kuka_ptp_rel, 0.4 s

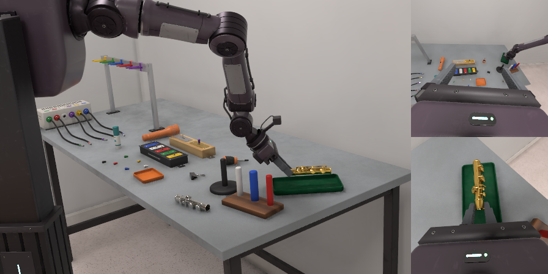R joints 32 74 -80 77 -37 -43 -7, 337 -645 59, 6 -64 -77, -100 -9 0, 21. L joints 41 69 -22 132 -51 13 -89, 450 82 521, 37 -83 -42, -89 -44 9, 110. Torso joints 871. Camera -1203 -632 654, 95 14 -29, 12 -99 -9

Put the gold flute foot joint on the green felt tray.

R: PTP_REL {A1 -0.12, A2 -0.13, A3 0.03, A4 -0.09, A5 0.08, A6 -0.04, A7 0.00}
R: GRIP(0.0)
L: PTP_REL {A1 0.11, A2 -0.11, A3 -0.09, A4 -0.07, A5 -0.09, A6 -0.05, A7 -0.02}
